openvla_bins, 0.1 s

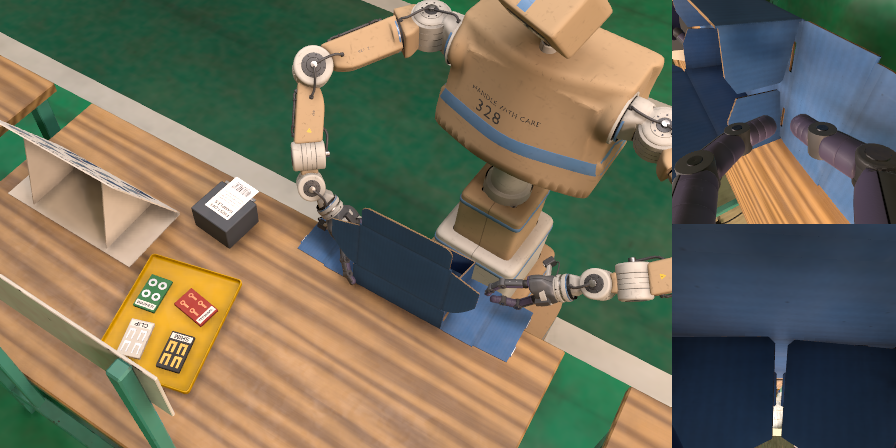R 89 78 1755, 63 72 29, 54 -68 50, 126, tips 0 -88 137, 0 84 139. L 357 162 1634, -80 15 57, 54 60 59, 9, tips 0 13 146, 0 -13 147. Base. Camera 2333, 0 -58 -81

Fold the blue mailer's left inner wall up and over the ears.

127 128 128 128 128 128 255 128 128 128 128 128 128 147 123 129 126 121 137 48 128 134 128 128 122 128 128 128 128
